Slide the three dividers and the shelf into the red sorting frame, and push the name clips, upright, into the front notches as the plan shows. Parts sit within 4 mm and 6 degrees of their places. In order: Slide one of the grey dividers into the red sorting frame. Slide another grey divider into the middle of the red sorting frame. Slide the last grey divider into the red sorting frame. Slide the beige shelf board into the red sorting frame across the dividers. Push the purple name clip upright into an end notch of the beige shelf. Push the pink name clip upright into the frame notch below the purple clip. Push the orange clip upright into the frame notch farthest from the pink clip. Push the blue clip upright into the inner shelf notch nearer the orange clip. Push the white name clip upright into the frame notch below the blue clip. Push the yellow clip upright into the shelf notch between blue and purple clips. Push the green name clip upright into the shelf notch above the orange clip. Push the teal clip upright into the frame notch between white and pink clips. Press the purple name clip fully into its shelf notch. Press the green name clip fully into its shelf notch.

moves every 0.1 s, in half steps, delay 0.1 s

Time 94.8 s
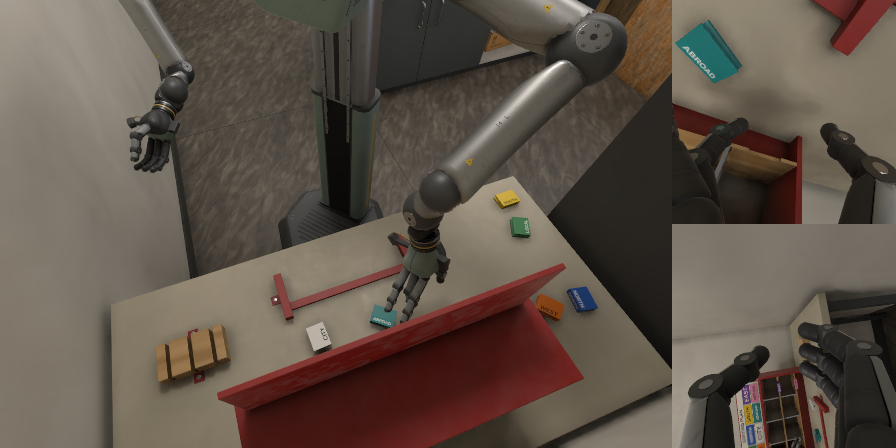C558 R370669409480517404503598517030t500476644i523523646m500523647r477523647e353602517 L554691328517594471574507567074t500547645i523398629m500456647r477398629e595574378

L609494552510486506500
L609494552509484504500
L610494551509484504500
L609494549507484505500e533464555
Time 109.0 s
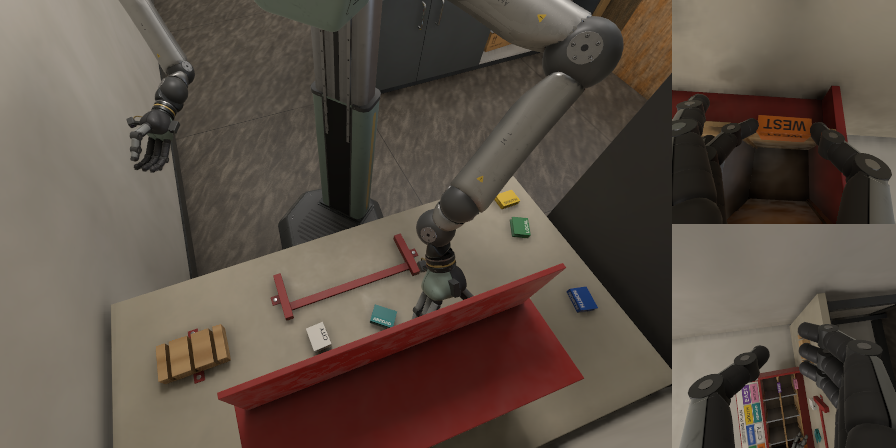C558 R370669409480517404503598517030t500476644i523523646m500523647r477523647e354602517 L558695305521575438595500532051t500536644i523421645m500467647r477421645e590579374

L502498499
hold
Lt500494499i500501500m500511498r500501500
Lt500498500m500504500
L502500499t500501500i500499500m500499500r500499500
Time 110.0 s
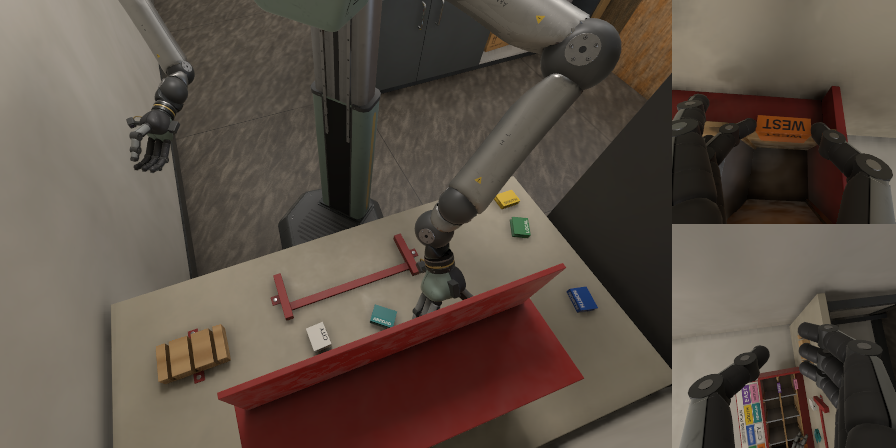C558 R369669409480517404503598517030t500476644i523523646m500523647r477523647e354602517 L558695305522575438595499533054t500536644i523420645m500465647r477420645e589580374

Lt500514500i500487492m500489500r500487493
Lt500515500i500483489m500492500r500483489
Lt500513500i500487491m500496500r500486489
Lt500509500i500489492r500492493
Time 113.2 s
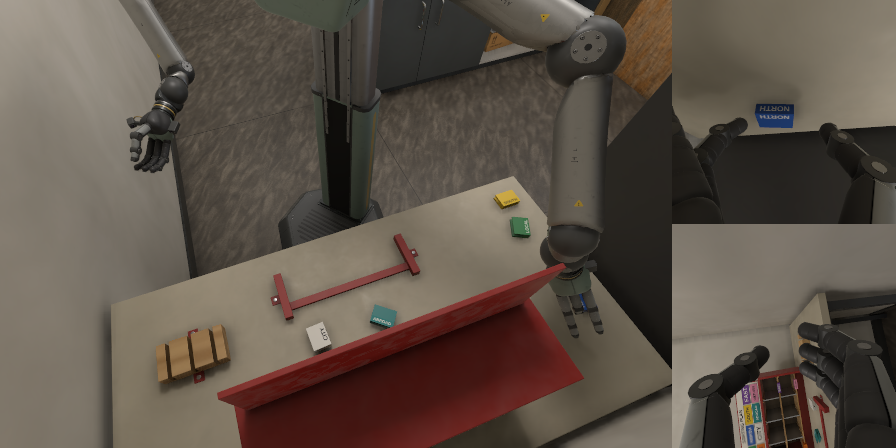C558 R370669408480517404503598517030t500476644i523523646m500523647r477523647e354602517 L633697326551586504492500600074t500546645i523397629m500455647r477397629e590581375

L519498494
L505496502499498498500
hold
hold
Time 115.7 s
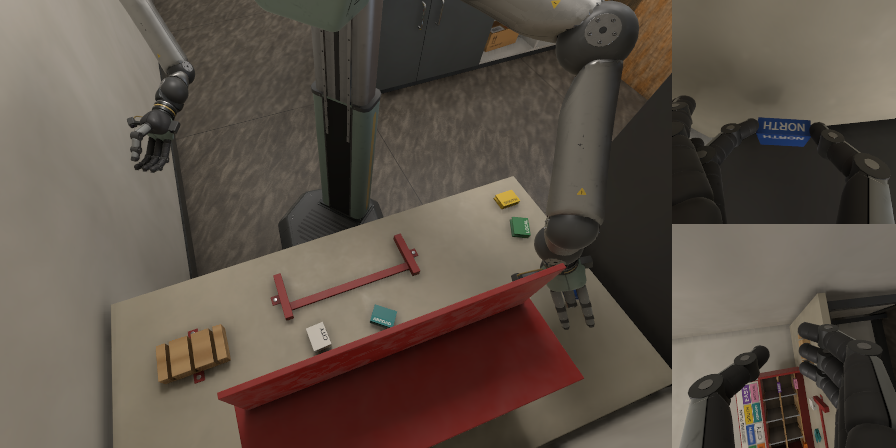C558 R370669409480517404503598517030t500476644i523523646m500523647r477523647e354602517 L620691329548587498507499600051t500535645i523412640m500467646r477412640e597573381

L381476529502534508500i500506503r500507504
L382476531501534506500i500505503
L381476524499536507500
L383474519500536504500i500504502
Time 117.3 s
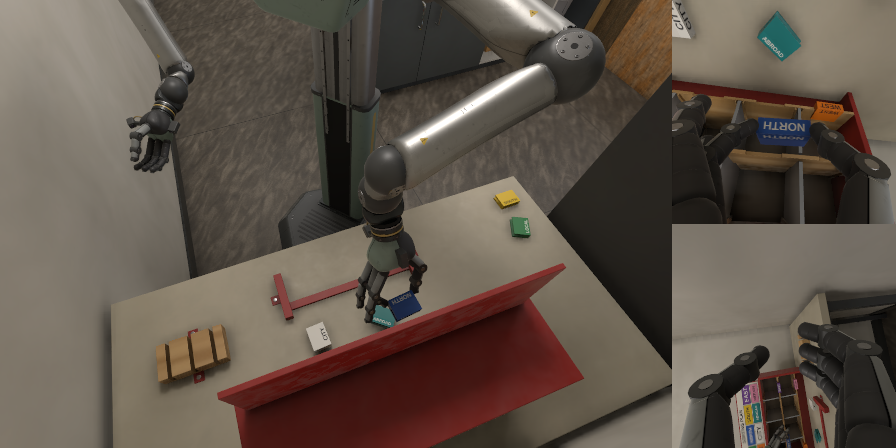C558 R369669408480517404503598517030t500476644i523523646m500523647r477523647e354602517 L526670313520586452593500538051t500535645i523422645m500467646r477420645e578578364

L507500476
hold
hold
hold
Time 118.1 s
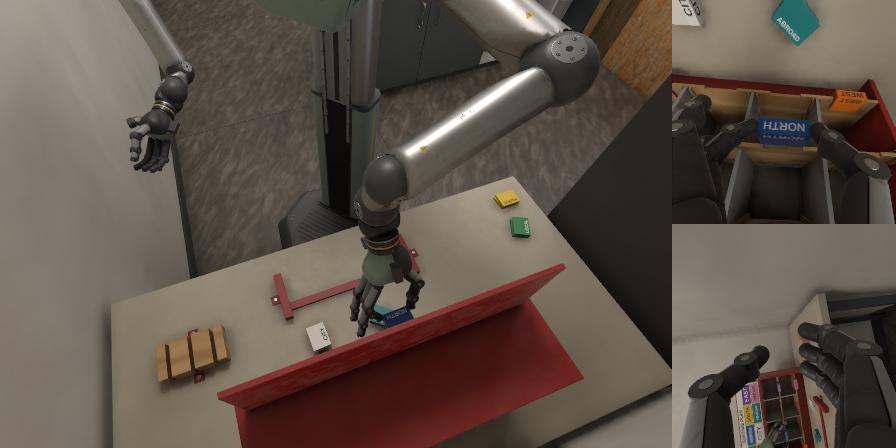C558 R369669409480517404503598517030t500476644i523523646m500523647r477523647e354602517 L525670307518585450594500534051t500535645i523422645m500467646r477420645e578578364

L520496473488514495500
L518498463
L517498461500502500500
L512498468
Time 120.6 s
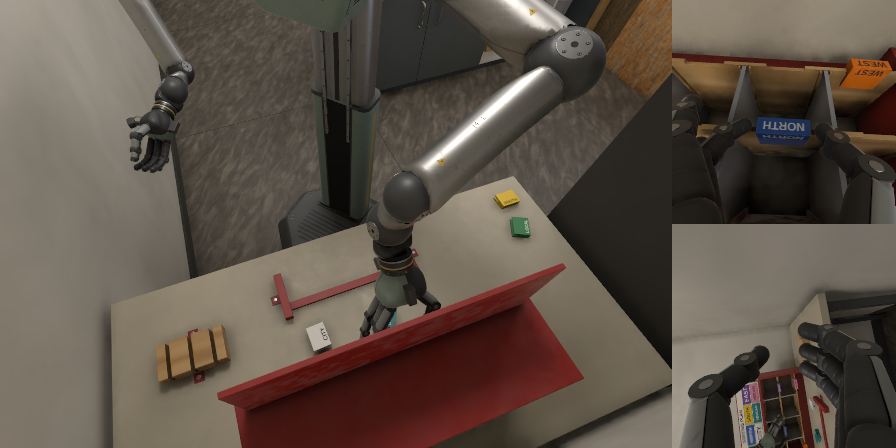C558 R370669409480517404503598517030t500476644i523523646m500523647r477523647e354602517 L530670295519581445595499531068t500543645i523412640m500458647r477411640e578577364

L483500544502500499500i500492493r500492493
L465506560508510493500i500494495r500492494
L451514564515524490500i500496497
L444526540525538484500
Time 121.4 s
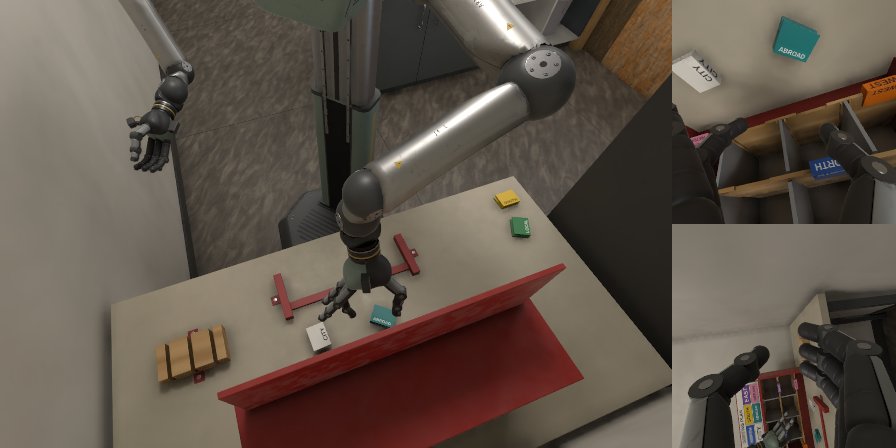C558 R369669408480517404503598517030t500476644i523523646m500523647r477523647e354602517 L512679308513592462597479485073t500546645i523400631m500455647r477397629e564581357

L443538492532562492500i500497498e434504475
L443536492530564493500e429514480
L443538492529566495500e421518482
L445540491530566500500
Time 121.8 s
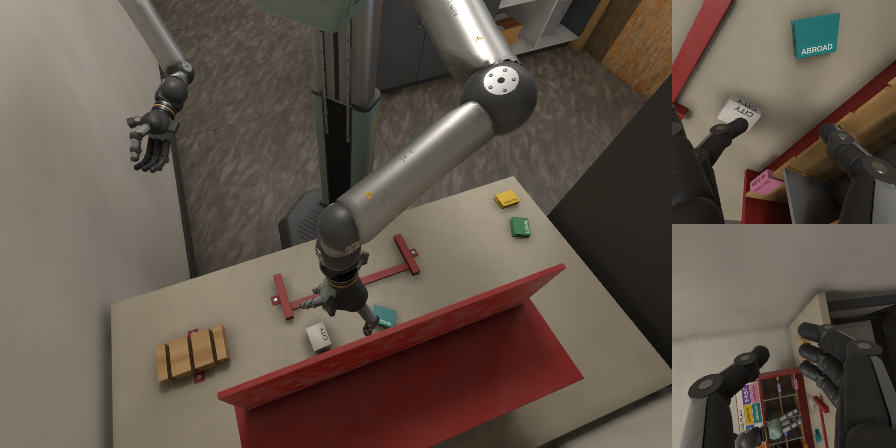C558 R369669409479517404503598517030t500476644i523523646m500523647r477523647e354602517 L499688306507598481576483438073t500546645i523398630m500455647r477397629e549584353

L447538491529564502500
L455530493521552505500
L469522497514538504500
L486510499506522503500
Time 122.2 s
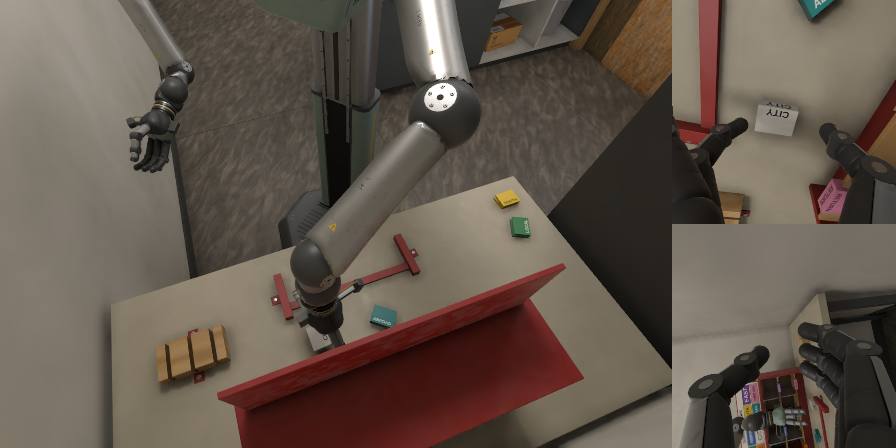C558 R369669408480517404503598517030t500476644i523523646m500523647r477523647e354602517 L488696305501600498544498410073t500546645i523398629m500455647r477397629e532587351

hold
L504498503500500500500
hold
hold
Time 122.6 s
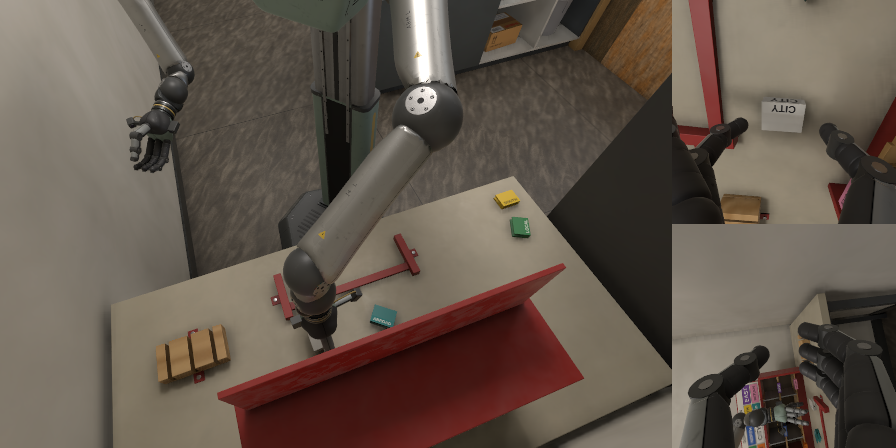C558 R370669409480517404503598517030t500476644i523523646m500523647r477523647e354602517 L487697305500600500538500407073t500546645i523398629m500455647r477397629e531587351

L502514504t500498500m500502500
L504528507t500495500m500505500
L504534507
L505534504t500495500m500505500
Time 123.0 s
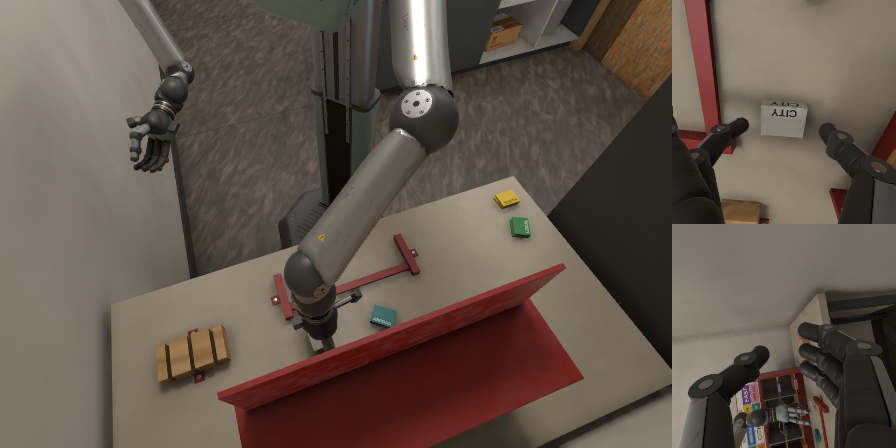C558 R369669409480517404503598517030t500476644i523523646m500523647r477523647e354602517 L487701305500600500538500408068t500544645i523398629m500458647r477397629e529590352

L505530504t500495500m500505500
L502526504t500495500m500505500
L501514502t500495500m500505500
Lt500495500m500505500
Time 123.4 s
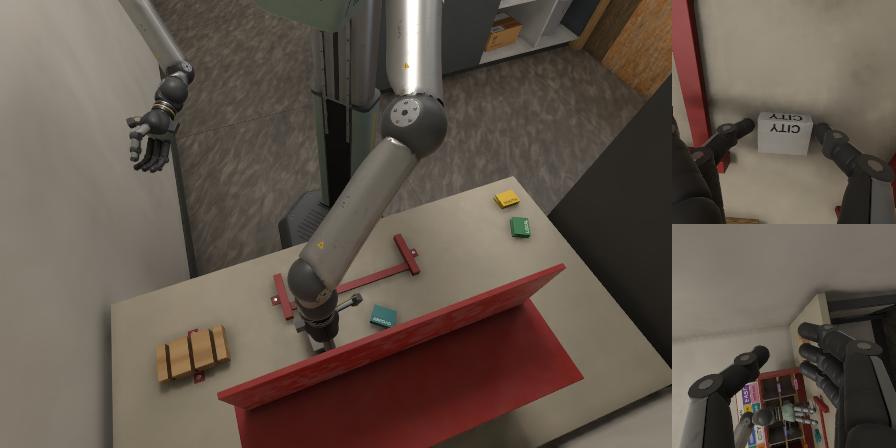C558 R369669409480517404503598517030t500476644i523523646m500523647r477523647e354602517 L487707305500600500538500408059t500539645i523398629m500463647r477397629e526594353

Lt500495500m500505500
Lt500499500m500501500
Lt500497499i500501501m500506499r500501501
L501494502t500493499i500506505m500511498r500504503
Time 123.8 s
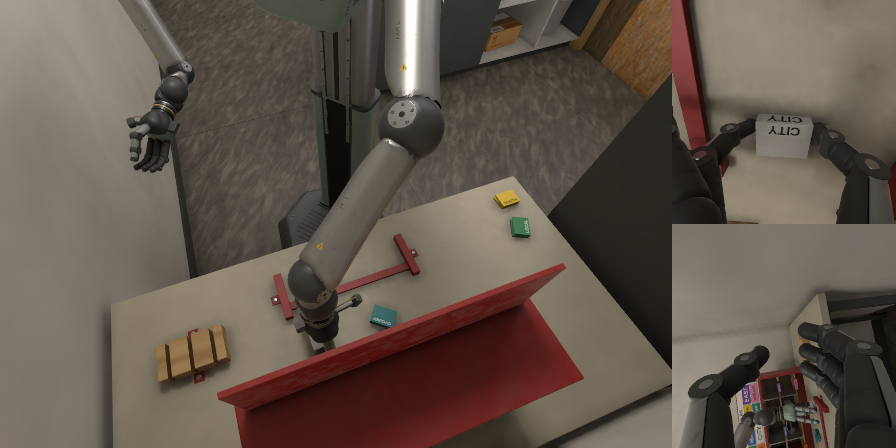C558 R369669409480517404503598517030t500476644i523523646m500523647r477523647e354602517 L487708305500600500538500408054t500537645i523398629m500465647r477397629e526594354

L501472502t500491498m500514497r500507506
L501450502500494500500i500506505r500506505
L501442502500474500500t500490498i500506505m500514497r500506505
L496448502500452500500t500491499i500507505r500506505
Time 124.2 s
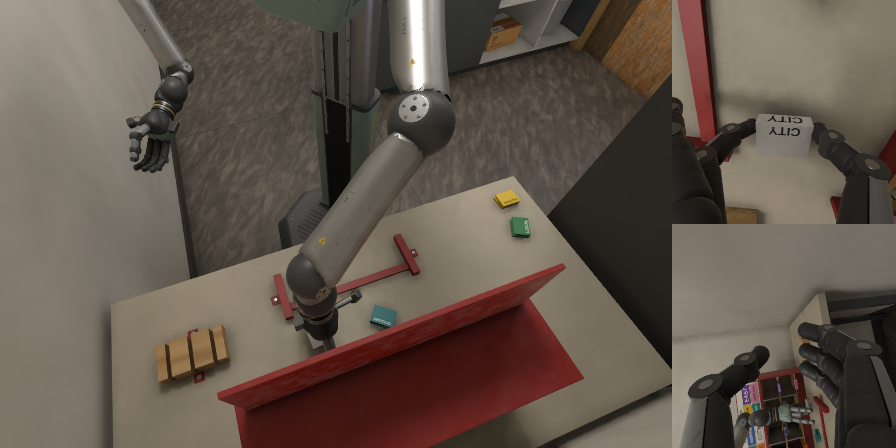C558 R369669409480517404503598517030t500476644i523523646m500523647r477523647e354602517 L487699305500600500546500411051t500536645i523404635m500467646r477404635e531590352

L494468501500430500500i500507505r500506504
L492490502500418500500i500507504r500505503
L491502505500414500500i500507504r500504502
L490504503500412500500i500506504r500505503e483514502
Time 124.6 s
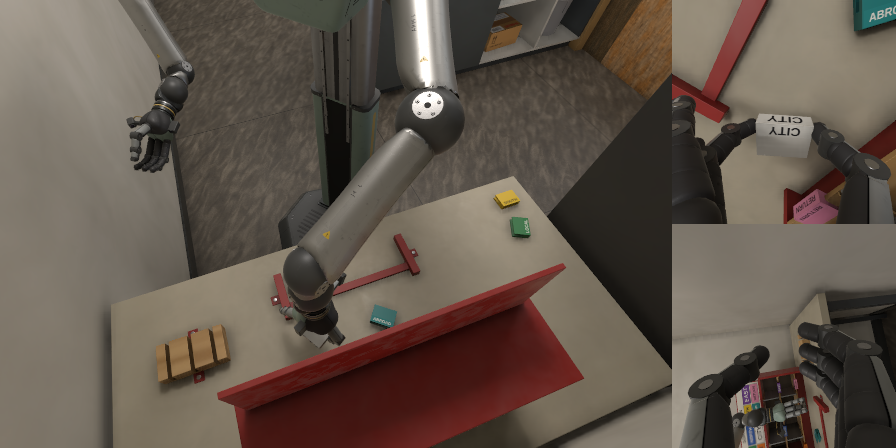C558 R369669409480517404503598517030t500476644i523523646m500523647r477523647e354602517 L485696306500600500587500451051t500536645i523413641m500467646r477411640e532591353

L492504502502414499500i500506503r500506503
L490502503500412500500r500506503
L491508505500416500500
L495514503500426500500i500503501r500505502
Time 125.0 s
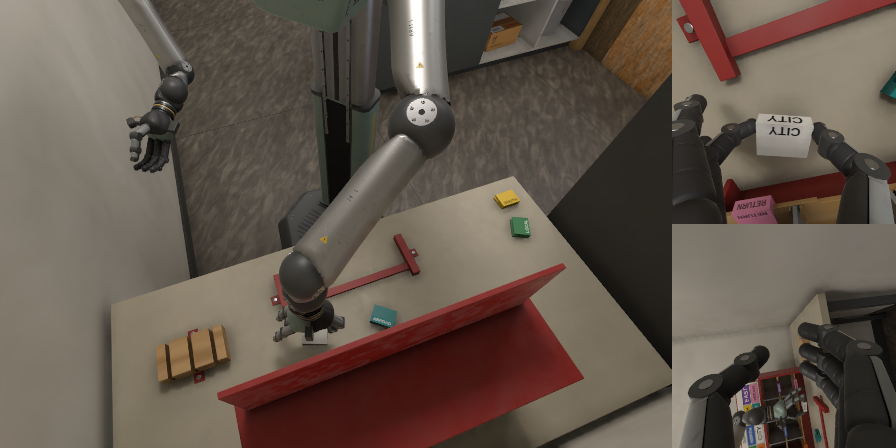C558 R369669409480517404503598517030t500476644i523523646m500523647r477523647e354602517 L483697306500600500599500514051t500536645i523419644m500467646r477418643e529595354

L496528502500454500500
L499540503500480500500
L501526502
hold
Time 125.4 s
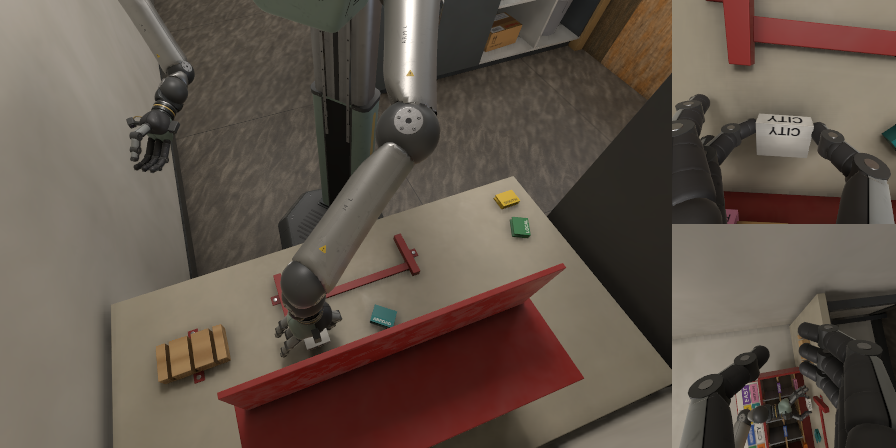C558 R369669409480517404503598517030t500476644i523523646m500523647r477523647e354602517 L482704306500600501594500535051t500536645i523421645m500467646r477421644e526598355

hold
hold
hold
hold
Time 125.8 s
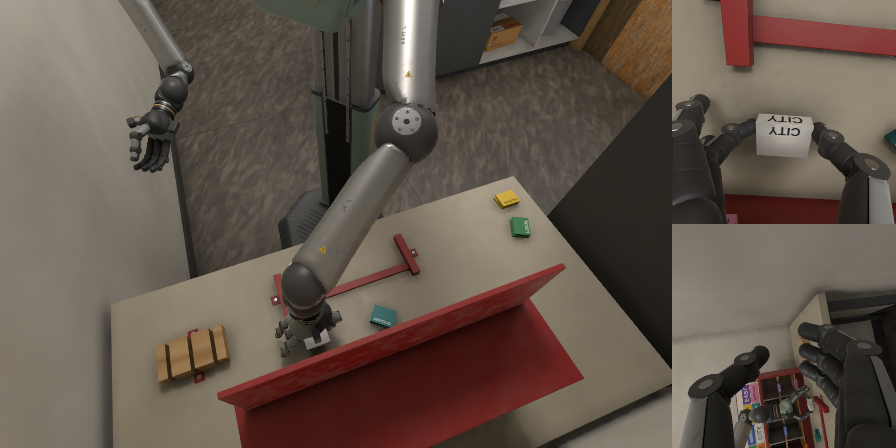C558 R369669409480517404503598517030t500476644i523523646m500523647r477523647e354602517 L482704306500600500594500534051t500536645i523421645m500467646r477421644e525599356

L504498503
hold
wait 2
L501504502497500499500
L504512503495500498500
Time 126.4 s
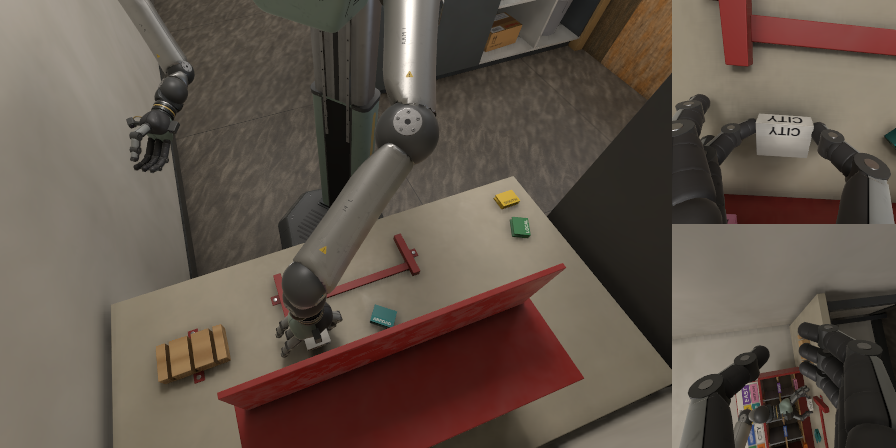C558 R369669409480517404503598517030t500476644i523523646m500523647r477523647e354602517 L482704306500600500594500534051t500536645i523421645m500467646r477421644e526599356

L504514503493500499500
L504512503493500499500
hold
hold
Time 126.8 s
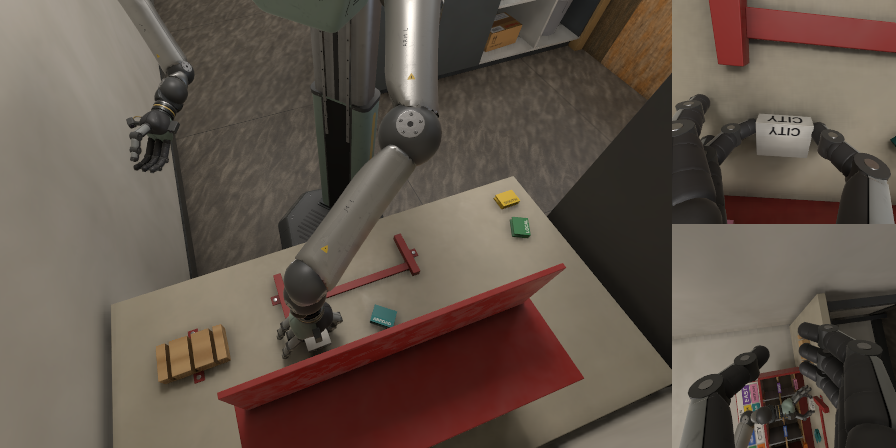C558 R369669409480517404503598517030t500476644i523523646m500523647r477523647e354602517 L483707306501600496594500534051t500536645i523421645m500467646r477421644e527600356

hold
L499500503t500495499m500507499
Lt500499500m500501500
L501500502t500501500m500499500
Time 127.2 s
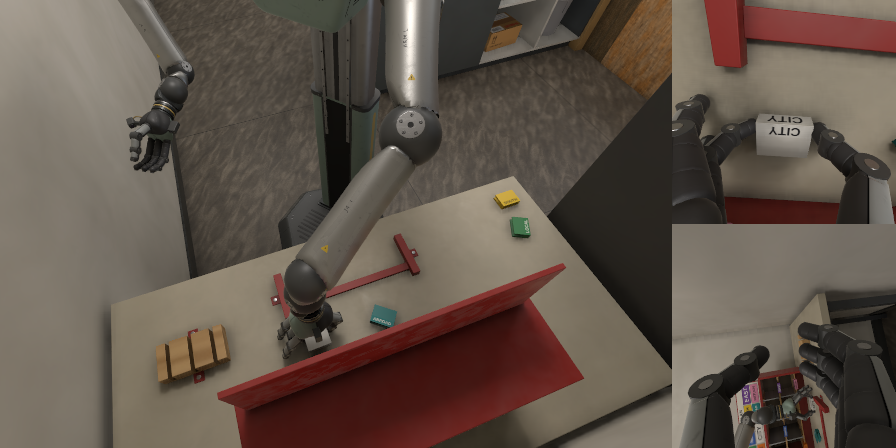C558 R369669409480517404503598517030t500476644i523523646m500523647r477523647e354602517 L483708306501600495594500534052t500536645i523421645m500466647r477421644e527601356

Lt500501500
Lt500501500m500499500
Lt500502500
Lt500506500i500498499m500495500r500498499
Lt500509500i500488494m500492500r500488494
Lt500508500i500483490m500491500r500483490
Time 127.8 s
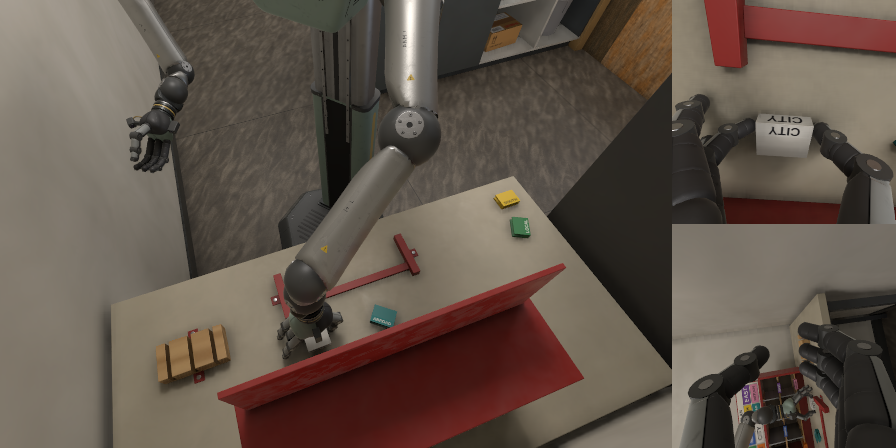C558 R369669409480517404503598517030t500476644i523523646m500523647r477523647e354602517 L483708306501600495594500534060t500540645i523420644m500462647r477420644e527601356

L502494504i500484490m500494500r500484490
L502476504i500488491r500488491
L502456504495500498500i500492493r500492493
L499458507482500492500r500494495
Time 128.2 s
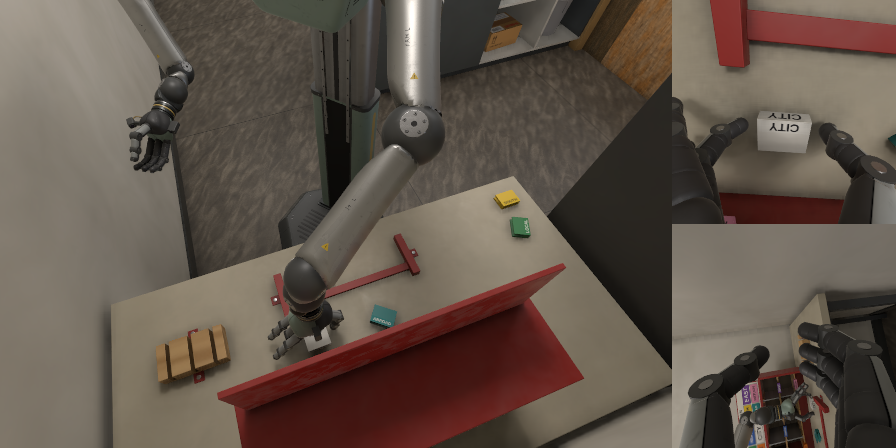C558 R369669409480517404503598517030t500476644i523523646m500523647r477523647e354602517 L483705306501600495594501534073t500546645i523402633m500455647r477402633e528600356

L497470515467500486500i500497497
L495482521457500485500
L495488519455500484500
L495492519456500483500e485508502
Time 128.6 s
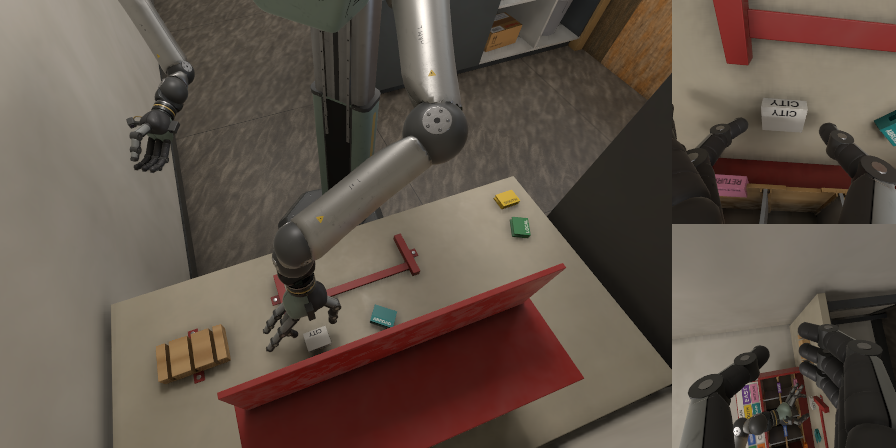C558 R369669409480517404503598517030t500476644i523523646m500523647r477523647e354602517 L482699308511595470594500534073t500546645i523398629m500455647r477397629e537598356

L493492516460500485500i500499500
L495492512468500488500
L499496510479500491500
L500496504489500497500
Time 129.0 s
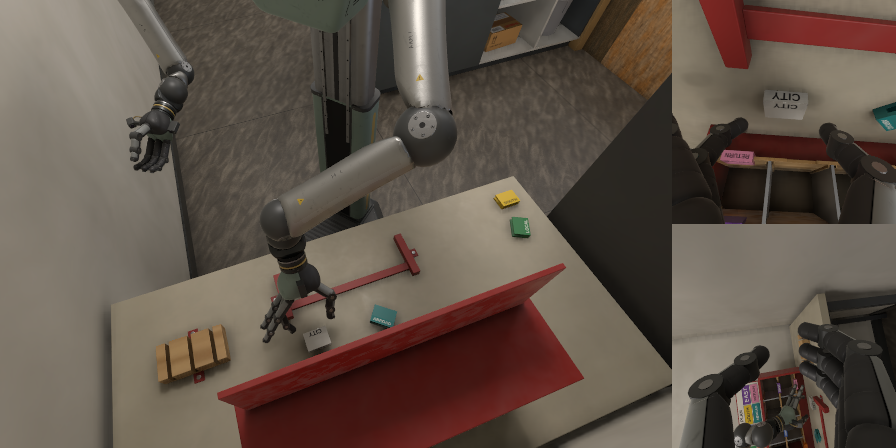C558 R369669409480517404503598517030t500476644i523523646m500523647r477523647e353602517 L481697311520581445594500534073t500546645i523397629m500455647r477397629e532601357

hold
hold
L503500501
L503502501t500498500m500502500
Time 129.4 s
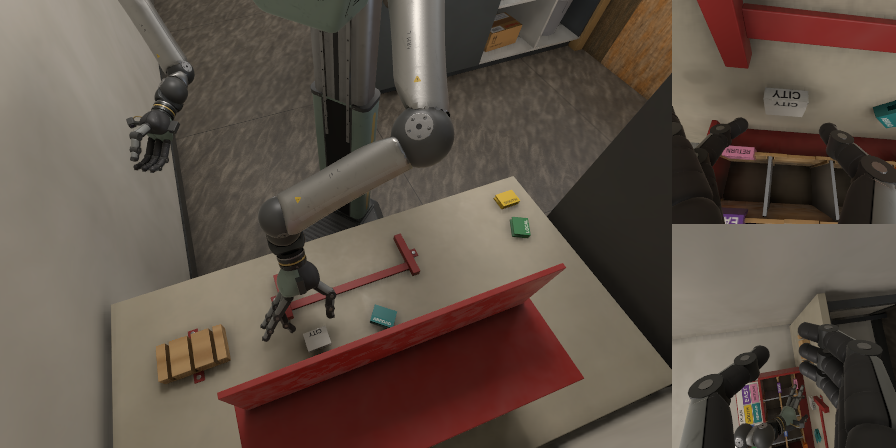C558 R369669409480517404503598517030t500476644i523523646m500523647r477523647e353602517 L481697311520580443594500534073t500546645i523397629m500455647r477397629e532602357

L504514498499498498500t500495500m500505500
L505526493
L505534493t500495500m500505500
L504534495t500495500m500505500
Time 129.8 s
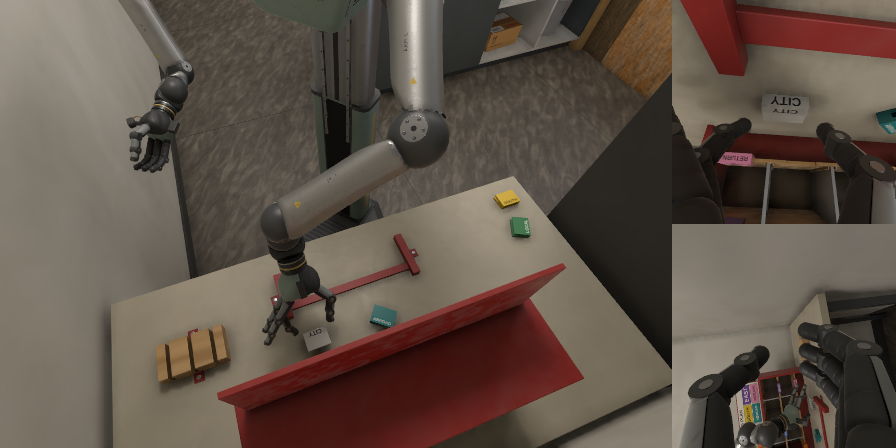C558 R369669409480517404503598517030t500476644i523523646m500523647r477523647e353602517 L481702309522580443594500535065t500542645i523397629m500460647r477397629e531604358

L504532498t500495500m500505500
L502526499t500495500m500505500
L501514502t500495500m500505500
Lt500495500m500505500
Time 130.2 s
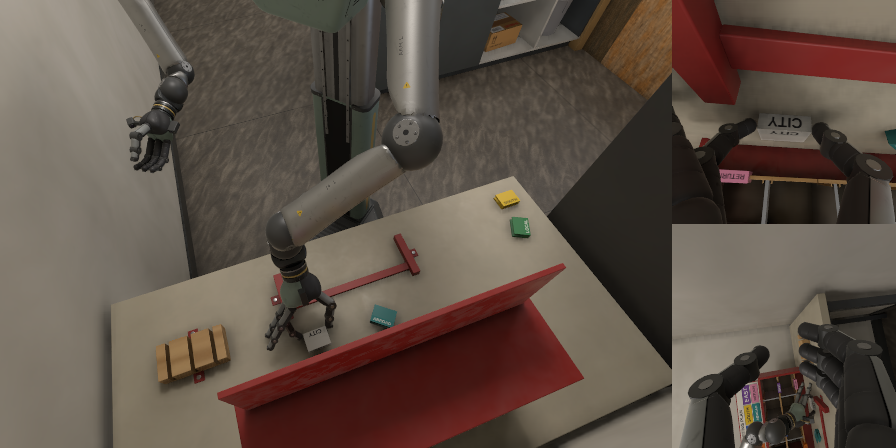C558 R369669409480517404503598517030t500476644i523523646m500523647r477523647e353602517 L481708308522580443594500535055t500538645i523397629m500465647r477397629e529606359

Lt500499500m500501500
Lt500497499i500501501m500506499r500502502
Lt500493499i500504503m500511498r500506505
L503496501t500491498i500507506m500514497r500506505
L503478501i500506505r500506505
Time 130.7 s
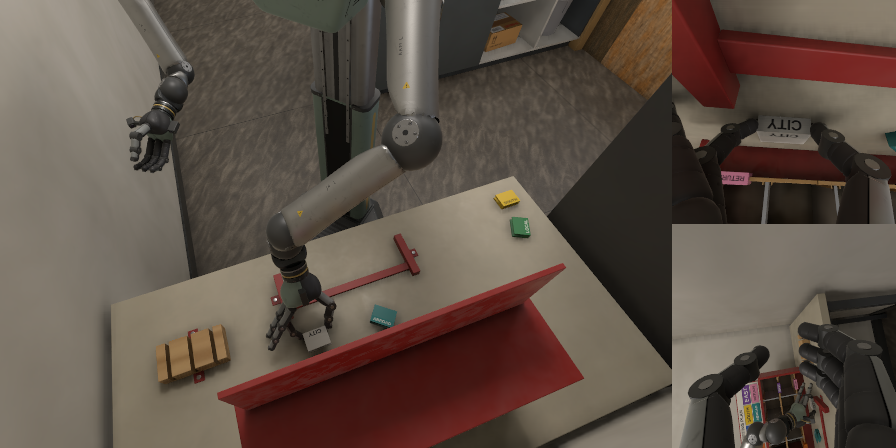C558 R369669409480517404503598517030t500476644i523523646m500523647r477523647e353602517 L481708309521580443594500535052t500536645i523401632m500467647r477402633e529606359

L505456502t500490498i500506505m500514497r500506505
L524442503i500506505r500507505
L549438505i500507505r500507505e553466489
L581460510t500491499r500507504e575468495
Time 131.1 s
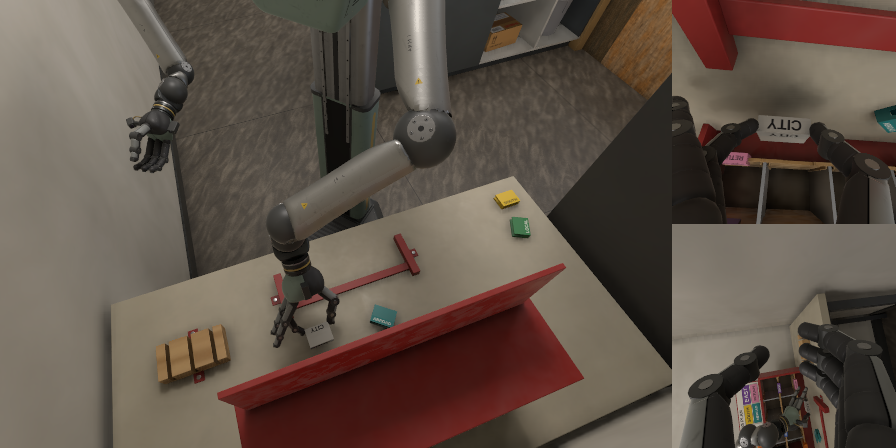C558 R369669409480517404503598517030t500476644i523523646m500523647r477523647e354602517 L486697309521580443594500535051t500535645i523408638m500467646r477409638e537601357

L605484513r500507504e593470503
L618496515i500503502r500506504e601472513
L618496515r500506503e601464517
L611498510
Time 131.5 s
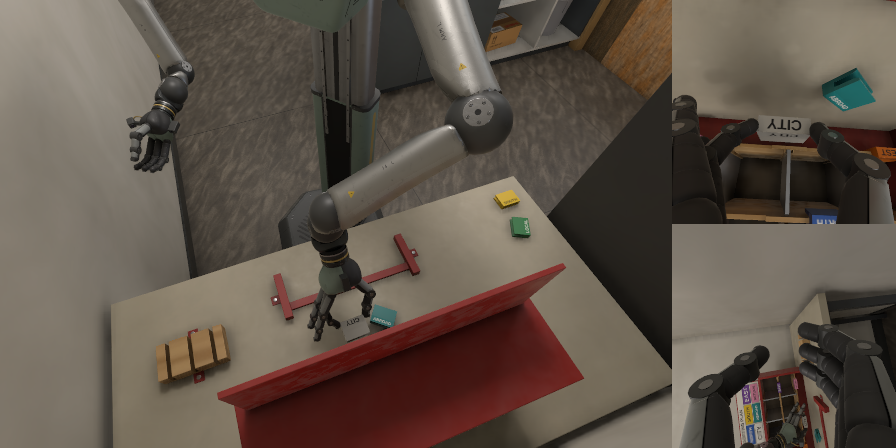C558 R370669409480517404503598517030t500476644i523523646m500523647r477523647e354602517 L507695311521580443594500535051t500535645i523412640m500467646r477415642e553596358

L598498499r500502501
L565500485r500503501
L533500473
L511500478
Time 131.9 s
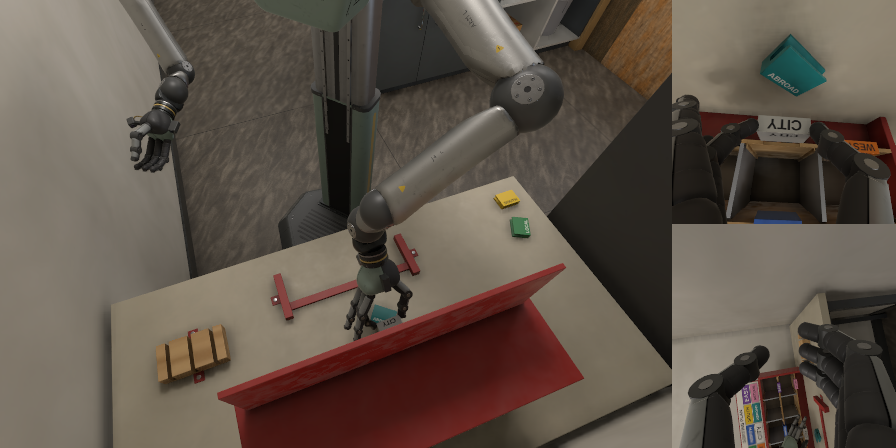C558 R370669409480517404503598517030t500476644i523523646m500523647r477523647e354602517 L524695309521580443594500535051t500535645i523413641m500467646r477420644e570589362

L502498492
hold
hold
hold
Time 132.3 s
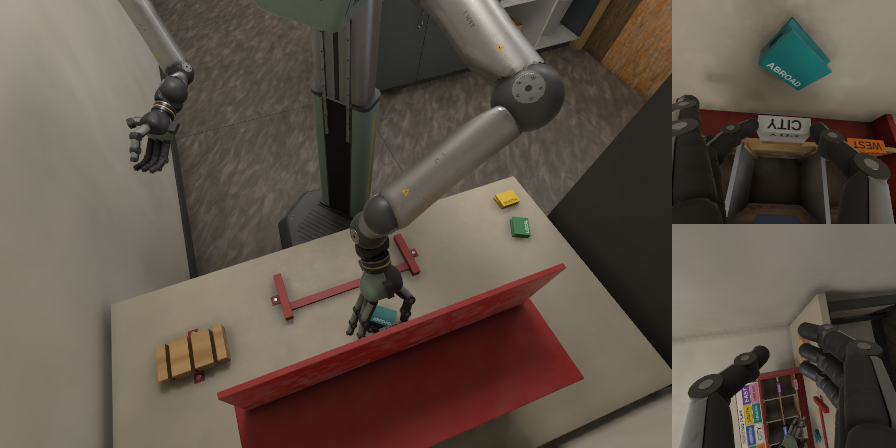C558 R369669408480517404503598517030t500476644i523523646m500523647r477523647e354602517 L525695307521580443594500535051t500535645i523413641m500467646r477422645e570589362

hold
L507498492497510499500
L512496480494518497500
L518494467495514498500
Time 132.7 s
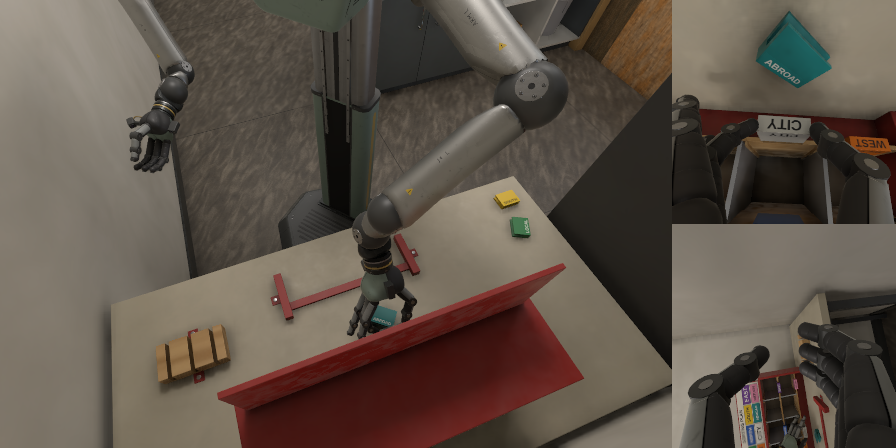C558 R369669409480517404503598517030t500476644i523523646m500523647r477523647e354602517 L526695306519579441595499530051t500535645i523413641m500467646r477422645e571588363

L517496461
L515498462
L511498471
L510498485
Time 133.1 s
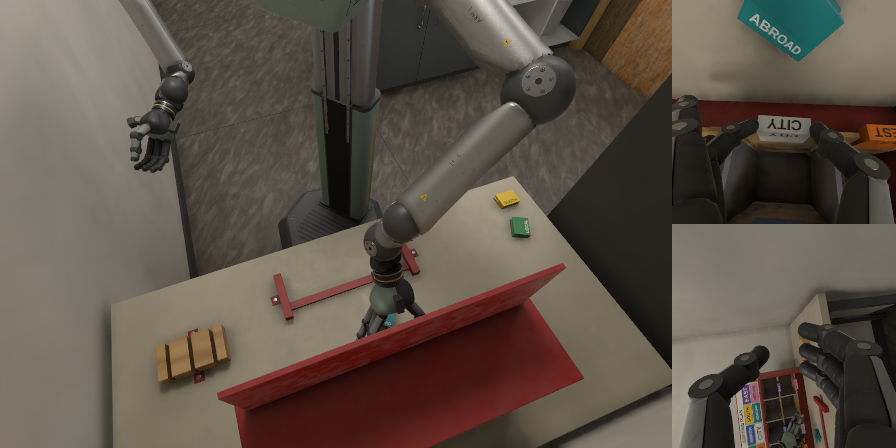C558 R370669409480517404503598517030t500476644i523523646m500523647r477523647e354602517 L529694297517578440596500526051t500535645i523413641m500467646r477422645e573586363

L510498497
L504498500500492500500
L502498495499486498500
L500498496499490498500
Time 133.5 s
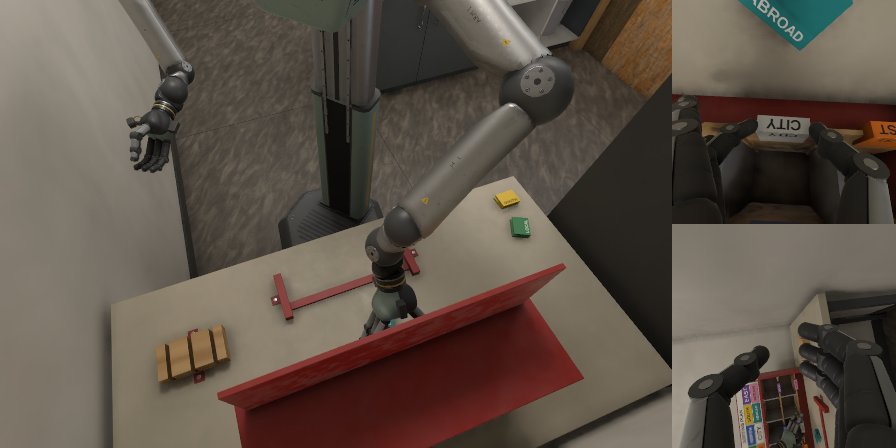C558 R370669409480517404503598517030t500476644i523523646m500523647r477523647e354602517 L530694296519578440595500530051t500535645i523413641m500466646r477422645e573587363

L502498499
hold
hold
L503500501t500496499m500508499
Lt500501500m500501500
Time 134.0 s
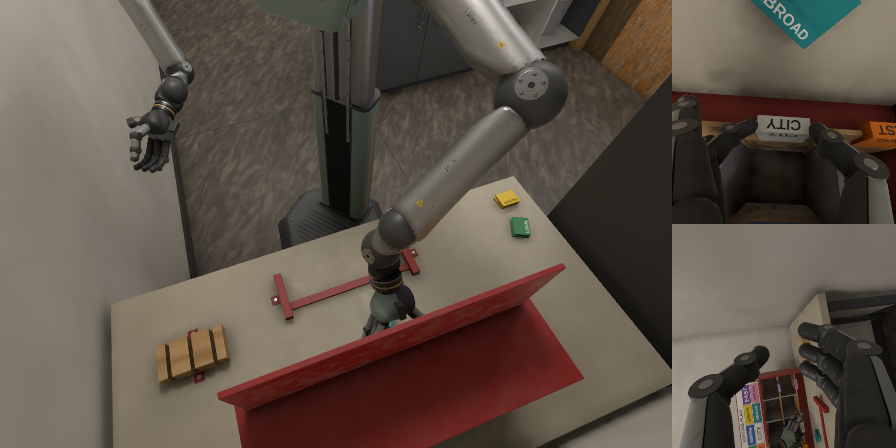C558 R369669409480517404503598517030t500476644i523523646m500523647r477523647e354602517 L530694295521578441595499533051t500535645i523413641m500466646r477422645e571588362

Lm500499500
L502500499t500501500
Lt500501500m500499500
Lt500502500
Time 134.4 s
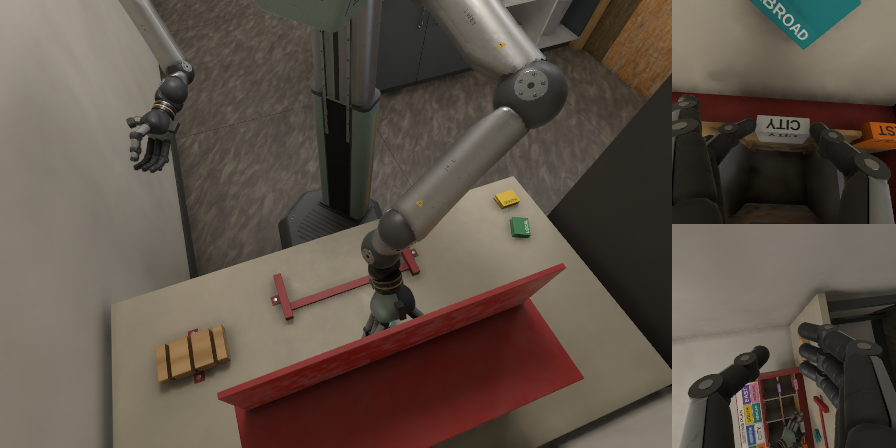C558 R369669409480517404503598517030t500476644i523523646m500523647r477523647e354602517 L530695295521578441595499533054t500536645i523413641m500464647r477422645e570588362

Lt500506500i500499499m500496500r500498499
Lt500512500i500492494m500491500r500488493
Lt500515500i500491494r500483491
L502498504t500514500i500490492m500495500r500484490
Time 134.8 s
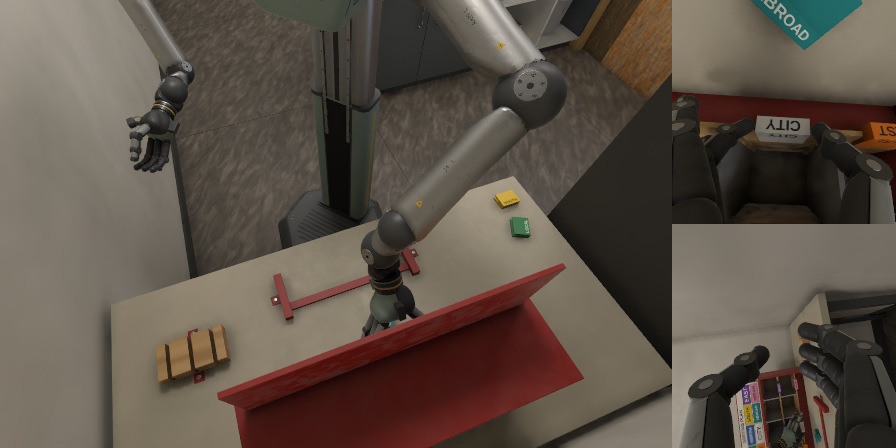C558 R369669409480517404503598517030t500476644i523523646m500523647r477523647e354602517 L530695295521578441595499533061t500539645i523411640m500460647r477419643e570588362

L495498521t500511500i500491493r500488491e498494496
L488498545t500505500i500493494r500496496
L489496575504508495500t500498500
L503496597511520487500t500495500
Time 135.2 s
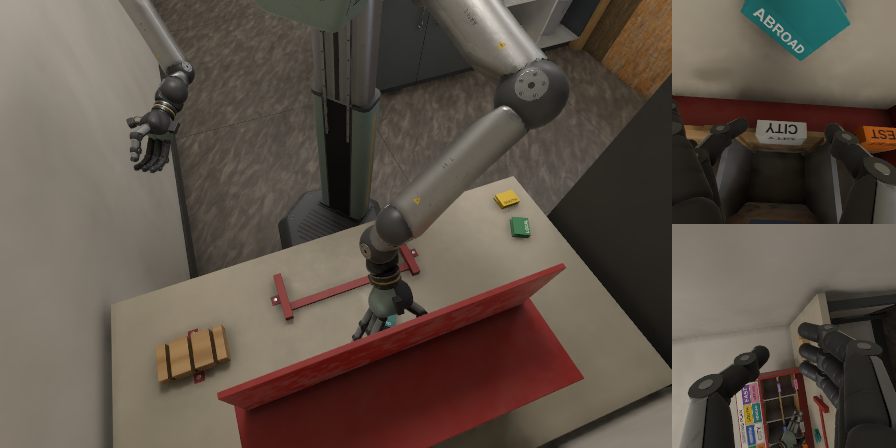C558 R370669408480517404503598517030t500476644i523523646m500523647r477523647e354602517 L529695299521577440595499533079t500552645i523399631m500455647r477405636e571587362

L534496595519538476500i500497497
L565494585527554469500r500495496
L581494581530562467500
L585496579530564467500
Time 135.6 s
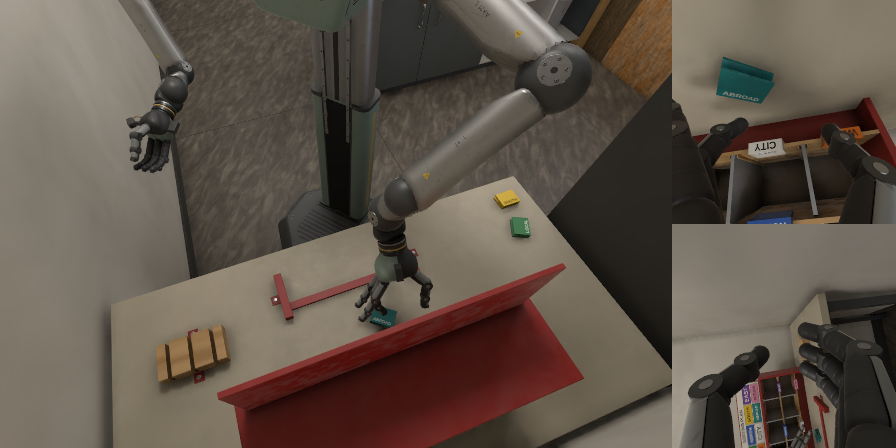C558 R369669409480517404503598517030t500476644i523523646m500523647r477523647e354602517 L538694321518583447597477499075t500548645i523400631m500455647r477404635e585580370

L581496576528566468500t500499500r500496497
L578494576527568471500r500496496
L579494577528568473500r500496496
L582496578527570474500
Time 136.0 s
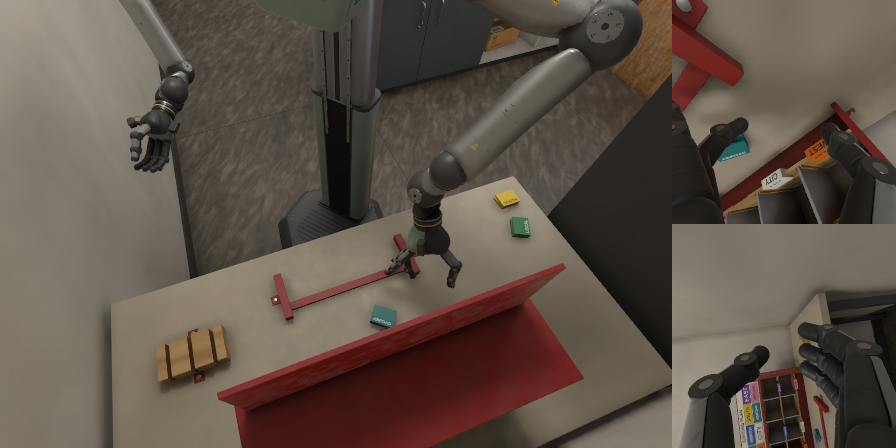C558 R370669409480517404503598517030t500476644i523523646m500523647r477523647e354602517 L556693338515589457576462448074t500547645i523400631m500455647r477400632e600571384

L580498579526572477500
L581498576525572479500e541460571
L582498578524574482500
L579500577524574485500
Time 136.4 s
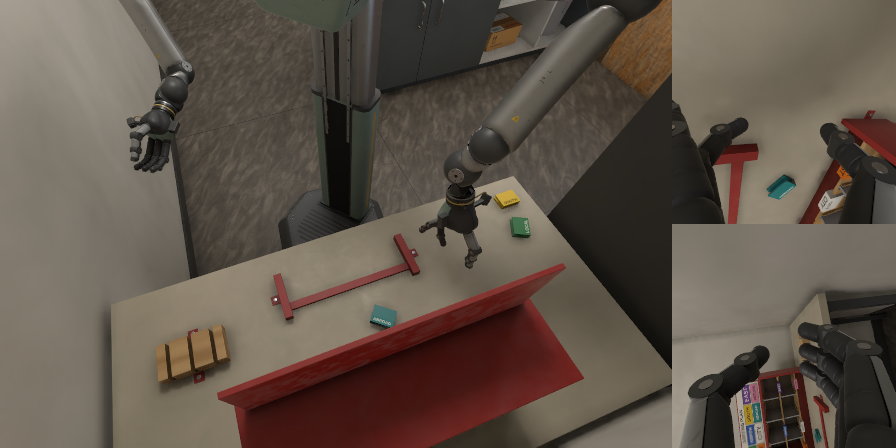C558 R370669409480517404503598517030t500476644i523523646m500523647r477523647e354602517 L572693353512594468537466414074t500547645i523400631m500455647r477398629e607564395

L583502580524576485500
L581502576521576488500e512464543
L582504578520576491500
L582504578518576492500
